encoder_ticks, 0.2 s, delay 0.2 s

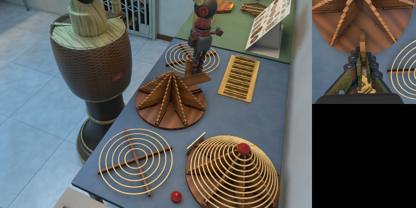R joints -26 15 35 97 -1 34 138, 496 228 167, -1 -1 -100, -93 36 0, 5. Torso joints 289. Base. Camera 987 -455 825, -50 46 -73, 67 74 0
1750,2215,2444,3154,2040,2430,3619,5,289,0,0,2048

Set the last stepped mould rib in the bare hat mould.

1780,2199,2467,3188,2036,2388,3592,0,289,0,0,2048
